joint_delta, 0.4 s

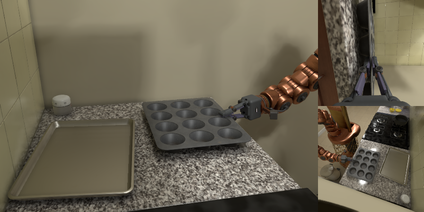R joints -40 17 32 28 50 19 -68, 382 455 31, -26 96 -9, -1 9 100, 5. Torso joints 588. Camera -482 827 438, 91 -17 -37, -18 -98 -1

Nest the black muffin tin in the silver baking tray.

R523491479507532501500495 T497
